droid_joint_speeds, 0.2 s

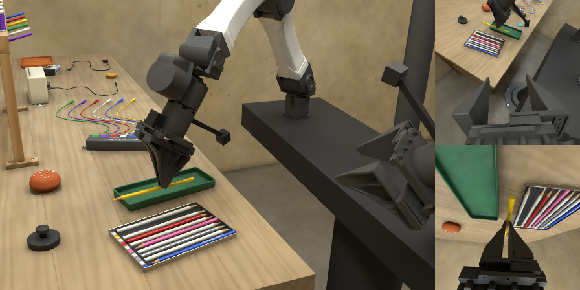R joints 37 36 87 25 101 17, 473 -9 59, 52 16 -84, -30 95 0, 7. L joints -44 -18 141 79 41 81, 252 266 192, 36 -71 -60, -76 -60 25, 75. Camera 643 838 489, -28 -88 -38, -95 30 2

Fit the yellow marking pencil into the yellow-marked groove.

[0.21, 0.58, -0.87, 0.34, 0.07, 0.15, 0.93, 0.00, 0.00, 0.00, 0.00, 0.00, 0.00, 0.00]
